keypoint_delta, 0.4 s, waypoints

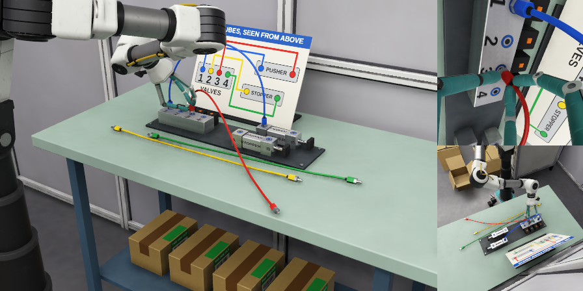R -110 667 1657, 49 80 34, 65 -60 47, 13, tips 0 -20 199, 8 6 200, -7 5 199. Base. Camera 759, -1 44 90, 100 3 0

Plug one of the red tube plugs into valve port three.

R498517499508494504493508493i488496496m513497496 B500500500
